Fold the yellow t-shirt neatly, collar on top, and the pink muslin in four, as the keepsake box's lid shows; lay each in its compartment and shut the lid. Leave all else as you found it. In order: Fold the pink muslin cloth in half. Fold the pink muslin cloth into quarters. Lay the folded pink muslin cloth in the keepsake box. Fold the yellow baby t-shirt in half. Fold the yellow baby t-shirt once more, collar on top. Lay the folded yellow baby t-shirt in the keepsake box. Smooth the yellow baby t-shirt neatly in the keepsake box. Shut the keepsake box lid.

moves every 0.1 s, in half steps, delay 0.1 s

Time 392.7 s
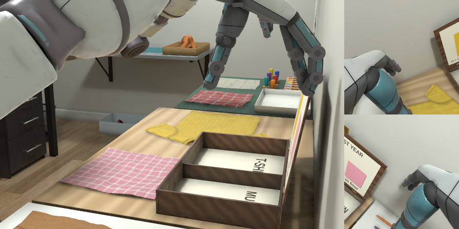C516 R532529405501600500599499487119t521486652i530630654m506630655e436531336 L554526576500600500401500513119t522514652i530370654m506370654e461537644

hold
B498502499
B492506497
B484512493
B477519489
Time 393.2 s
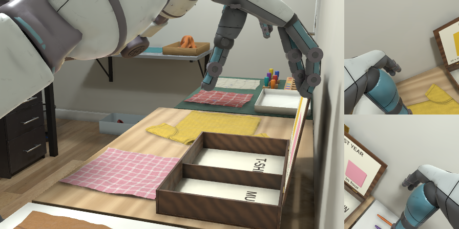C516 R530530406500600500599500486119t521486652i530630654m506630655e432531338 L553526576499600500401499514119t522514652i530370654m506370654e460537646

B470525486
B464530484
B459533482
B456535481
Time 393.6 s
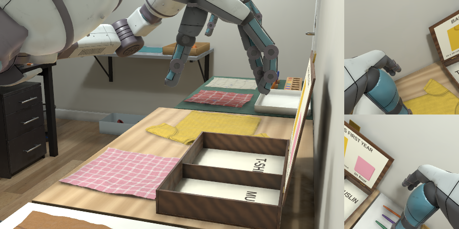C516 R512529412500600500598500481119t521486652i530630654m506630655e412531349 L544526582499600500402499519119t522514652i530370654m506370654e454537655

B455537480
B455537479
B456537479
B458534481
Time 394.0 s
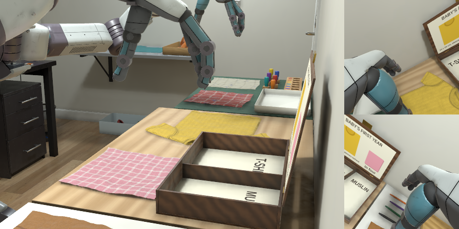C516 R490529421501600500597499476119t521486652i530630654m506630655e386531364 L531526589500600500403500525119t522514652i530370654m506370654e446537667

B462531483
B467526486
B474522488
B481516491
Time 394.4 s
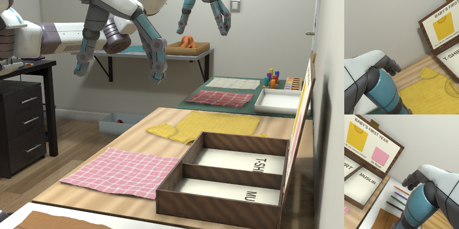C516 R475528429501600500596499472119t521486652i530630654m506630655e371531374 L523526594500600500404500528119t522514652i530370654m506370654e442537675

B489509494
hold
hold
hold
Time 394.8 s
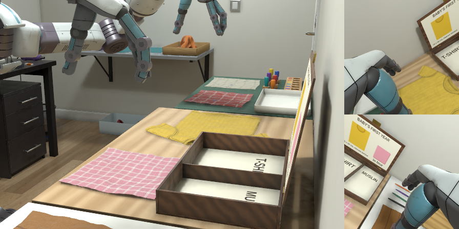C516 R471529431501600500596499470119t521486652i530630654m506630655e364531379 L521526595500600500405500530119t522514652i530370654m506370654e440537678

hold
hold
hold
hold
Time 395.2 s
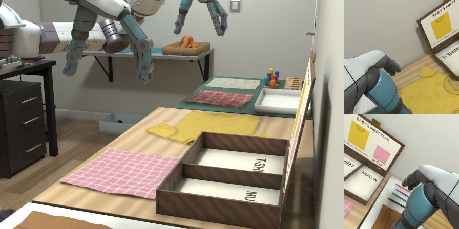C516 R471529431501600500596499470119t521486652i530630654m506630655e364531379 L521526595500600500405500530119t522514652i530370654m506370654e441537678

hold
R500504506t500502501i500498501m500498500 L493504488t500498501i500502501m500502500
R497508514t500505501i500494501m500494500 L487508475t500495501i500506501m500506500
R496514523t500509501i500491501m500491500 L479512461500502500500t500492501i500509501m500509500
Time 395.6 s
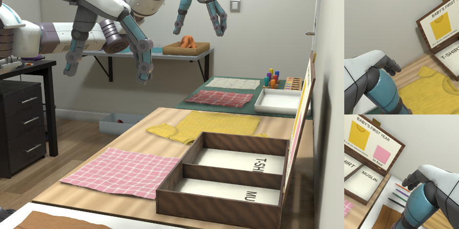C516 R471529431501600500596499470119t521488652i530628654m506629654e364531379 L520526594500600500405500530119t522513652i530372654m506371654e441538678

R495518527t500510501i500490500m500489500 L474516452t500490501i500510500m500511500
R495524532t500511500i500490500m500489500 L469520445500504500500t500489500i500510500m500511500
R495526532t500511500i500490500m500489500 L468524442t500489500i500510500m500511500
R493528534t500511500i500490500m500489500 L467526440500504500500t499489500i500510500m500511500
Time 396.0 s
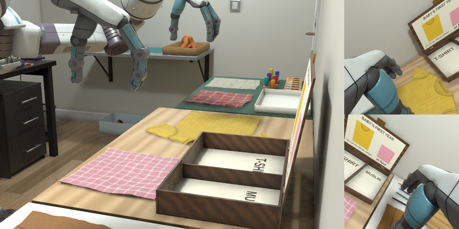C516 R470534437501600500596499470095t522500653i530615655m506616654e365532379 L515530584500600500405500532095t522500653i530385655m506384654e443539676

R495528534t500511500i500490500m500489500 L468530442t499489500i500510500m500511500e513508484
R495530534500498500500t500511500i500489500m500489500 L469532443t500489500i500511500m500511500
R495532534t500510500i500489500m500489500 L469532443498504501500t500490500i500511500m500511500
R493532534t500510500i500489500m500489500 L471534445t500490500i500511500m500511500
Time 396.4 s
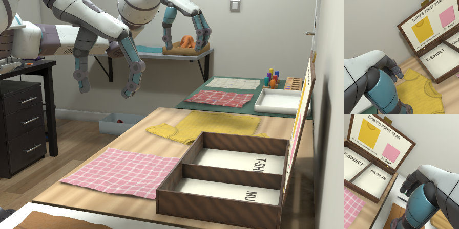C516 R469541445501600500596499471065t522515653i530600655m506601655e368535380 L507537570500600500406500534066t521485653i530400655m506399654e447542671

R495534534t500509500i500495500m500494500 L472534446500504500500t500491500i500505500m500506500
R495536534t500508500i500495500m500495500e508508504 L472536446t500492500i500505500m500505500
R495538532501500502500t500502500i500496500m500496500 L472538448500502500500t500498500i500504500m500504500
R495536532t500502500 L473538450500502500500t500497500
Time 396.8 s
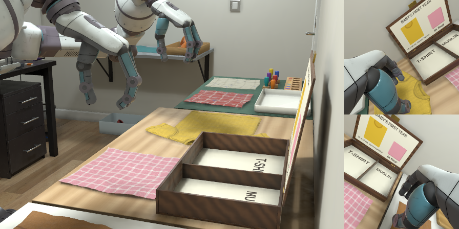C516 R468547451501600500596499471049t522524653i530593655m506594655e369537381 L502544560500600500406500535050t521477653i530406655m506406654e450545667

R497538531t500507499i500494499m500497499 L474540452500504500500t501493499i500506499m500503499
R497538531500498500500t500501500i500499500m500499500 L476540453t500499500i500501500m500501500e512514481
R497540531 L476542453498504501500
R496540529i500502500 L477542455t500502500
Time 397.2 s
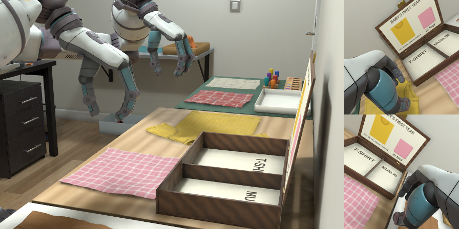C516 R467555458500600500596500472042t522527653i530589654m506590654e371540382 L496552550500600500407500537042t522473653i530411654m506410654e453549662

R496542529t500499500 L478544457500504500500t500501500i500499500
R496542529 L478544457500504500500
R498542529 L478546459
R498546529 L481548460500502500500
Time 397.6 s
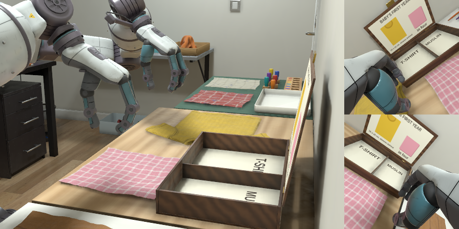C516 R466564464500600500596500472045t521525653i530590654m506590654e374545384 L491561541500600500408500540045t522475653i530410655m506410654e455553657

R496548529500498500500e508518505 L482550462500504500500
R498550529e507518506 L482554462e506526481
R498552529e507524508 L482558464500502500500e506526481
R497554527e507528508 L483558466500502500500e502528482
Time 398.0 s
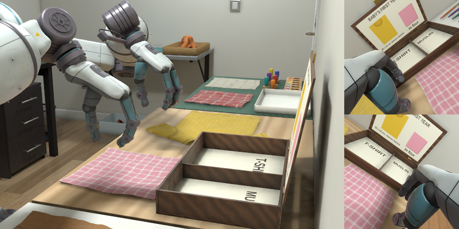C516 R466575471500600500596500473045t521525653i530590654m506590654e377550386 L487573532500600500409500541045t522475653i530410655m506410654e457560651

R496554525502498499500e505528509 L484562468500504500500
R498552524e505526509 L485558471
R498548522 L487554475500502500500
R500538517500500500500 L491542480498502501500
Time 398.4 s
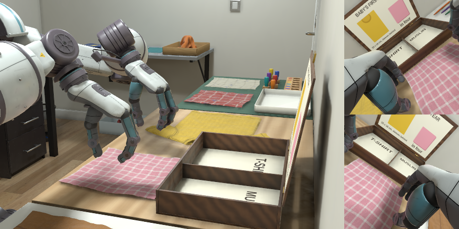C516 R465586476500600500596500473045t521525653i530590654m506590654e378556387 L484586526500600500410500543045t522475653i530410655m506410654e457567648

R498530511 L494532485498502501500
R498516507 L497518492
hold
hold
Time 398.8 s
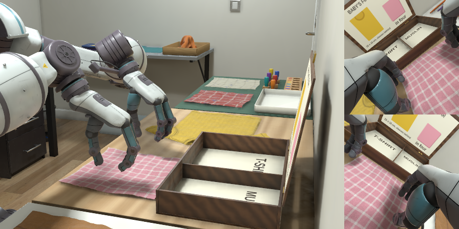C516 R465590478500600500596500473045t521525653i530590654m506590654e379558388 L483590524500600500410500544045t522475653i530410655m506410654e457570647

hold
R499504498 L499506498
R499510498 L497512499
R497516497 L495518498500498500500
R495520498500502500500 L494522496
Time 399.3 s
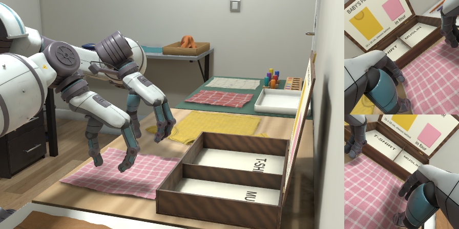C516 R465591477500600500596500473045t521525653i530590654m506590654e378559388 L483592524500600500410500544045t522475653i530410655m506410654e456571647

R495524498 L493526494502498499500
R495526498500502500500 L494528496502498499500
R494526496500502500500 L494526496500498500500e496510500
R492524496500502500500 L494524496500498500500e497506499
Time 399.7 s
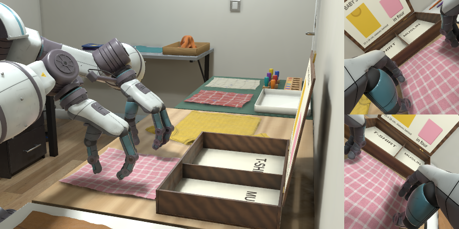C516 R464596477500600500596500472045t521525653i530590654m506590654e376562388 L481597523500600500409500542045t522475653i530410655m506410654e455574646

R495518498500502500500 L494520496500498500500
R497514499 L495516498
L497508499
hold
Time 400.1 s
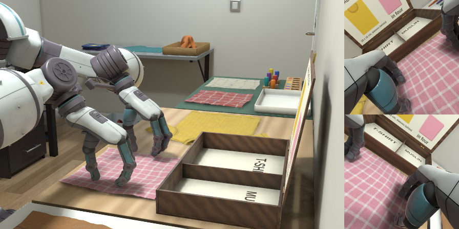C516 R463600476500600500596500471045t521525653i530590654m506590654e375563388 L480601522500600500409500541045t522475653i530410655m506410654e455575646

hold
R499500498
R499502498 L500502500
R500506500 L500504500
L500506500
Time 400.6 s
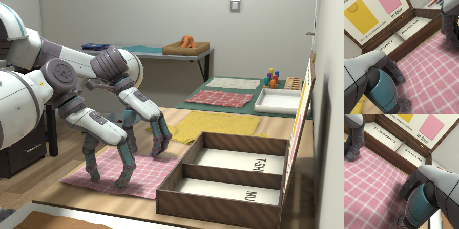C516 R463600476500600500596500471045t521525653i530590654m506590654e374563388 L480601522500600500409500541045t522475653i530410655m506410654e455575646

R500506500 L502506499
R500506500 L500506500
R500506500 L500506500
R500504500 L500506500
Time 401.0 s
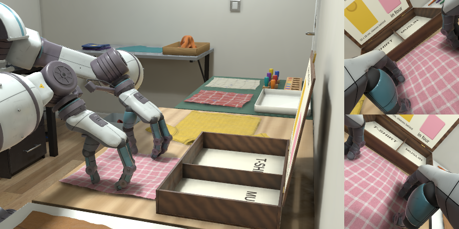C516 R463602476500600500596500471045t521525653i530590654m506590654e374564388 L480602522500600500409500541045t522475653i530410655m506410654e455576646

R500504500
R500506500 L500506500
R500506500 L500506500
R500506500 L500506500
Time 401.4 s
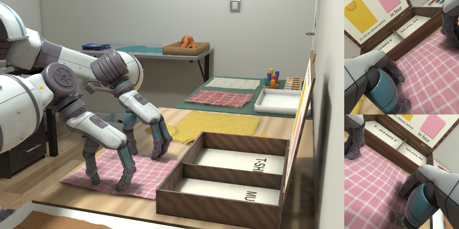C516 R463603476500600500596500471044t521525653i530590654m506590654e374565388 L480603522500600500409500541045t522475653i530410655m506410654e454576646

R500508500m500501500 L500506500
hold
Lm500499500
hold
Ri500501501
Rt500502500i500500501m500499500 Lt500499500i500502500m500501500
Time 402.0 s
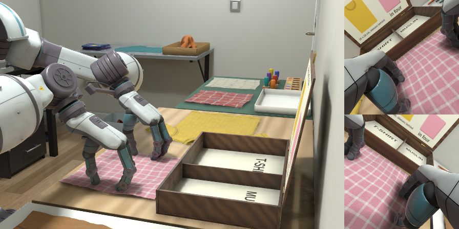C516 R463603476500600500596500471045t521525653i530590655m506591654e374565388 L480604522500600500409500541045t521474653i530409655m506409654e454577646

Rt500505500i500496500m500496500 Lt500495500i500505500m500505500
Ri500494500 L500506500
Rt500504500m500496501 L500508500i500505500m500505500
Rt500504500i500495500m500496500 Lt500496500i500505500m500505500
R500506500t500504500i500494500m500495500 Lt500496500i500505500
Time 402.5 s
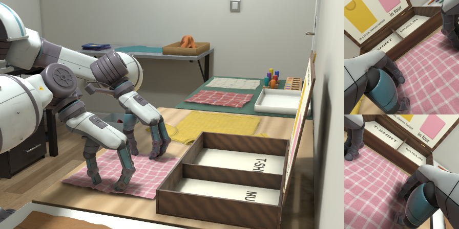C516 R463603476501600500596499471036t521529653i530586655m506586655e374565388 L480604522500600500409500541036t521471653i530415655m506415654e454577646

R500508500t500504500i500494500m500495500 L503506501t500496500i500505500m500505500
R500508500t500504500i500494500m500495500 Lt500495500i500506500m500505500
Rt500505500i500493500m500495500 Lt500495500i500506500
Ri500493500m500495500 L500508500t500495500i500506500m500505500
